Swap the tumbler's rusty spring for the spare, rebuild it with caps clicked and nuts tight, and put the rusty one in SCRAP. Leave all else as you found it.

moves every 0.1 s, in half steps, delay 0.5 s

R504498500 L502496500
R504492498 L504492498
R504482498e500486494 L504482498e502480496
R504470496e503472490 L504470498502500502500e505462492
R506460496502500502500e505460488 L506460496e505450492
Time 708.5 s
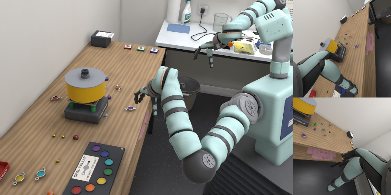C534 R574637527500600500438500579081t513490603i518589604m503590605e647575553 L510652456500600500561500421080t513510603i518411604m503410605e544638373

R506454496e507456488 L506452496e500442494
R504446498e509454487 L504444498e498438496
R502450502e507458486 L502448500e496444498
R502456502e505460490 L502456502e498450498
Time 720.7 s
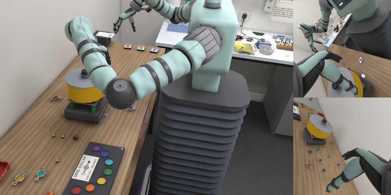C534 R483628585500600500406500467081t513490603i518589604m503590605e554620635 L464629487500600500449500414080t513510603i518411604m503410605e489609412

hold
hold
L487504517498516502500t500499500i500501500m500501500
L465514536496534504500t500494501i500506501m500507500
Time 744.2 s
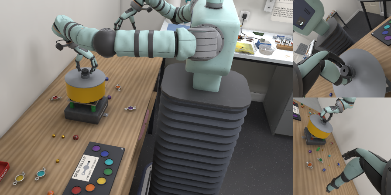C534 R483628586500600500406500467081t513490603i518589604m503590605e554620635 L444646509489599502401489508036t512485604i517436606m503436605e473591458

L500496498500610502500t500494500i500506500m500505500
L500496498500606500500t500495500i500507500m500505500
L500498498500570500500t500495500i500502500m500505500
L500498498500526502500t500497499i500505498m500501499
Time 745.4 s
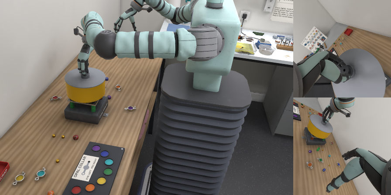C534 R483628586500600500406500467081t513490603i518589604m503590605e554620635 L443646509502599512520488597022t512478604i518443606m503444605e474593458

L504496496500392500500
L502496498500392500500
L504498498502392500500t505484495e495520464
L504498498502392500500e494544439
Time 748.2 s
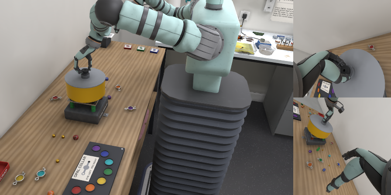C534 R483628586500600500406500467081t513490603i518589604m503590605e553621635 L443646509510599507584487553025t512480605i518442606m503443605e476563455

L504498498502612500500
L504500498502612500500m500501500
L502498500502610500500
L502498500502610500500
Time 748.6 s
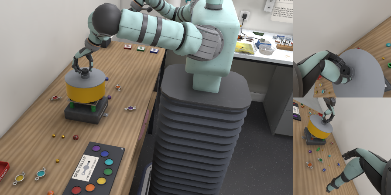C534 R483628586500600500406500467081t513490603i518589604m503590605e553621635 L443646510513599499599487495035t512484605i518437606m503437605e476567444

L502496498502610500500
L504496498502610500500
L506498498500612500500
L506498498500612500500
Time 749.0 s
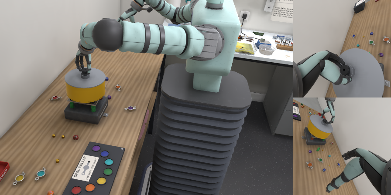C534 R483628586500600500406500467081t513490603i518589604m503590605e554621635 L444646509508599489562487423037t512486605i518436606m503436605e477573431

L504498498500610500500e487522573
L504498498500610500500
L504496498500610500500
L504498496498610502500
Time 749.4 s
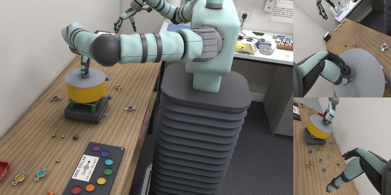C534 R483628586500600500406500467081t513490603i518589604m503590605e554621635 L443646509498599487484487402037t512486605i518436606m503436605e477584431

L502496496498610502500
L500496496498610502500
L500498496498612504500e506492557
L500496496498610504500
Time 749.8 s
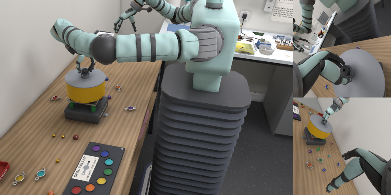C534 R483628586500600500406500467081t513490603i518589604m503590605e554620635 L444646509490599494416489447037t512486605i518436606m503436605e474590445

L500494496498610502500t500498500i500503500m500502500e502486524
L500496496498610502500t500495500i500506500m500505500e500478506
L500498496500610502500t500494500i500506500m500505500e497484490
L500498496500610500500t500495500i500506500m500505500
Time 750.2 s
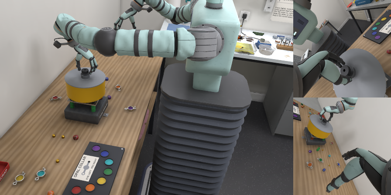C534 R483628586500600500406500467081t513490603i518589604m503590605e554620635 L444646509489599505405488528037t512486605i518436606m503436605e474591461

L500496498500606500500t500495500m500505500
L500496498500570502500t500500499i499501500m500505500
L500496498500526502500m500506500
Lt500493498i500506498m500501499
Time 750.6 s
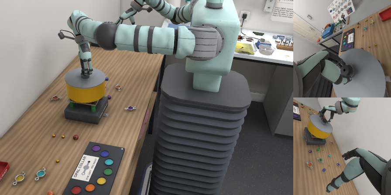C534 R483629586500600500406500467081t513490603i518589604m503590605e554620635 L443646509495599511458488590031t512483605i518440606m503439605e474588465

Lt501487497i500510497m500501498
L502498498500496500500t501486497m501502498
L502498498500462500500m501503499
L504498496500418500500i499509498
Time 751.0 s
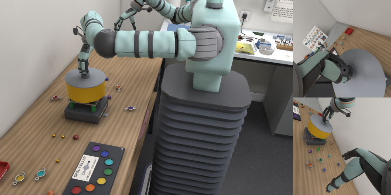C534 R483628586500600500406500467081t513490603i518589604m503590605e554620635 L443646509502599512520488597025t513481605i518442606m503444606e474592459

L504496496502396500500t503487497m500504499
L504496498502390500500t503485496i499510497
L504496498500390500500t504483496i499512497m500505498
L504498496500392500500
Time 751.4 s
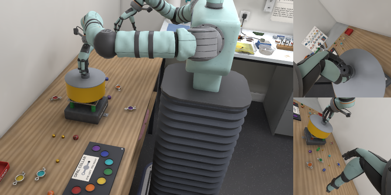C534 R483628586500600500406500467081t513490603i518589604m503590605e554620635 L443646509502599512515488598022t512479604i518444605m503444605e474592459

L504498498500392500500
L504498498500392500500e497524464
L504498498502392500500e494546439
L502498496502390500500e497540428
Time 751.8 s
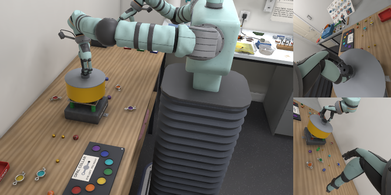C534 R483629586500600500406500467081t513490603i518589604m503590605e554620635 L443646509493599510441488580022t512479604i518444605m503444605e474585466

L502498496500390500500
L502498498500392500500
L502498498500392502500
L502498498502392502500
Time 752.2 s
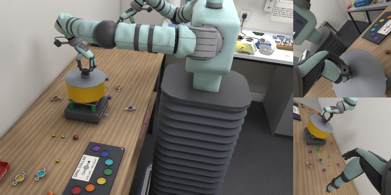C534 R483628586500600500406500467081t513490603i518589604m503590605e554620635 L444646509488599501401488509022t513479604i518444606m503445605e474586463

L502498498502392502500e513476429
L502498498500392502500
L500498498500392502500
L502498498502390502500
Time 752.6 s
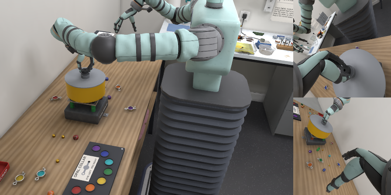C534 R483628586500600500406500467081t513490603i518589604m503590605e554620635 L444646509492599491428488432022t512479604i518444606m503445605e474590446

L502498496502392502500
L502498498500392500500
L502498498500390500500
L502498498500390502500
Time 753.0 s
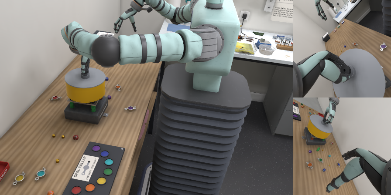C534 R483628586500600500406500467081t513490603i518589604m503590605e554621635 L443646509501599486503486401022t512479604i518444606m503445605e476585431

L502498498498392502500
L502498498498392502500e492466582
L502498498498390502500
L502498498496394502500e503466596
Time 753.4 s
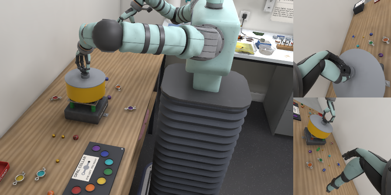C534 R483628586500600500406500467081t513490603i518589604m503590605e554621635 L443646509511599492576487436022t512479604i518444606m503445605e477573430

L502498498496430502500
L502496498498474502500
L502494498
L502490498498500500500
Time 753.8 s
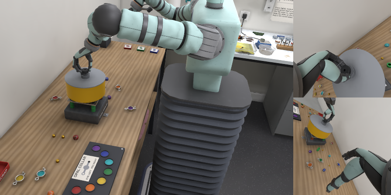C534 R483628586500600500406500467081t513490603i518589604m503590605e554620635 L443645509513599503598487514022t513479604i518444606m503445605e476566443

L502490498
hold
hold
L502496498
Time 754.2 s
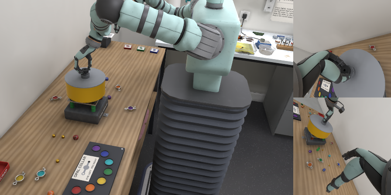C534 R483628586500600500406500467081t513490603i518589604m503590605e554621635 L443645509510599507584487554022t512479604i517444606m503445605e476562456

Rt500501501i500499501m500498500 L502496498
Rt500507501i500493501m500493500 L502490498500502500500
Rt500511501i500488501m500488500 L504480498
R493500481t500514501i500490500m500488500 L519468489500510500500
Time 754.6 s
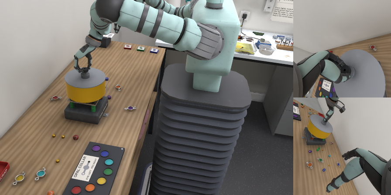C534 R483628586500600500406500467081t513490603i518589604m503590605e554621635 L443644509510599507583488554022t513479604i517444606m503445605e476561456

R483502461t500512500i500494499m500488500 L536460479500520500500
R472504438500498500500t500505500i500494499m500495500 L559468466500528500500
R464508419500496500500t500504500i500497500m500496500e427516459 L579482456500534500500
R456510411i500497500m500498500e422522446 L586508454500536500500
R455512408500496502500t500505500i500499500e424518440 L583538456500538498500t501483495i500513496m500503499
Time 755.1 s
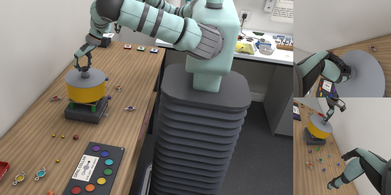C534 R483628586500600500406500467073t513496604i518581607m503583605e554621635 L443643509510599506584488553022t514479604i517444606m503445605e477560456

R454512410t499500500e428516437 L571564463500540498500
R454512410500498502500t500499500i500499500e431516431 L558580470500538498500
R456512411500496502500t500499500e437512427 L546590477500538498500
R457512409e445510424 L535596483500538500500
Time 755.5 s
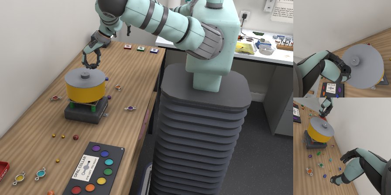C534 R477631574501600500406501465054t513506605i518572606m503573605e542622629 L455636503511599504593489535022t514479604i517444606m503445605e480553445

R457512409498498502500e450506422 L527600488500538500500
R457512409498496502500e456502421 L521602491500540500500
R456512411e460498421 L515602493500540500500
R456510413500498502500e464494419 L508600495500538500500
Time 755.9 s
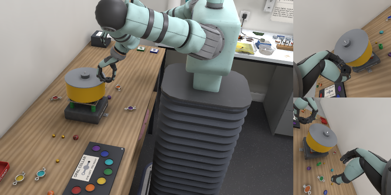C534 R466634554501600500407501464050t512508605i518571606m504571605e525625615 L471650495512599501599488506021t513479604i518444606m503445605e479561435

R462510421500496502500 L506592498500532500500
R467508431 L502576500502522500500
R474506448e481482458 L502554500502512500500e503540508
R483504465e481474481 L500534500500504502500
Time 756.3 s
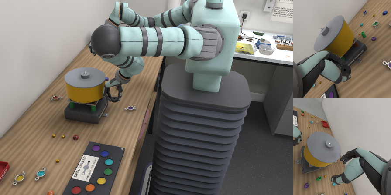C534 R456637534501600500408501461050t513508605i518571606m504571605e514626598 L477672492512599497596488476021t513479604i518444606m503445605e476580432

R490502479e489480491 L500522502
R495498488498498500500 L502514502
R498498494
hold
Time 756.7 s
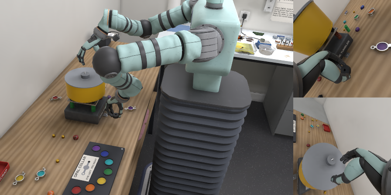C534 R447640515501600501409501459050t513508605i518571606m504571605e507623582 L478693491511599494588487454021t513479604i518444606m503445605e477596431

hold
hold
L502498502
hold
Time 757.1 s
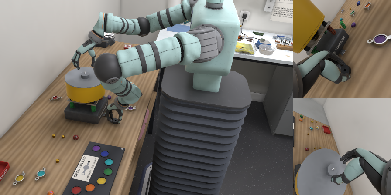C534 R444641509500600500409501458050t513508605i518571606m504571605e504619578 L478699491511599494587488452021t513479604i518444606m503445605e478600433

hold
R502512500e500496506 Lt502486496i499511496
R502528500e499494512 Lt501494499i499505499m500501500
R502534500e501502508 Lt500501500i500499500m500499500
R502532500 Lt500501500
R502524502 L502498500t500501500i500498500m500498500
